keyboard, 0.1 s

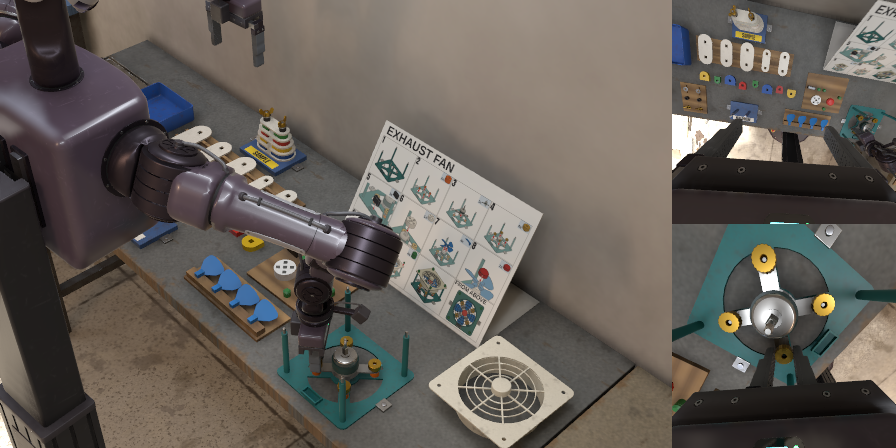R -49 1412 1246, 0 100 0, -14 0 -99, 23. L -201 985 1672, 0 100 0, 73 0 -68, 110. Base. Camera 1452, -1 65 76, 100 1 0

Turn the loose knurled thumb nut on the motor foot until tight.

R> e5 x23
